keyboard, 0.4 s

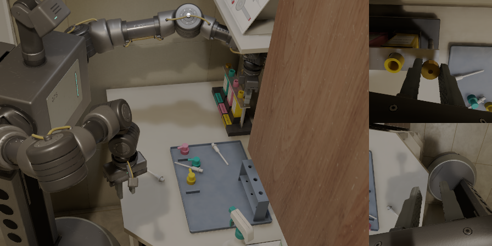R -102 1052 864, 0 100 0, -84 0 -54, 28. L 311 1142 1426, 0 100 0, -1 0 -100, 25. Base. Camera 1327, 4 67 74, 100 -6 0

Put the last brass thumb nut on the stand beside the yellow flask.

L> f7 x25
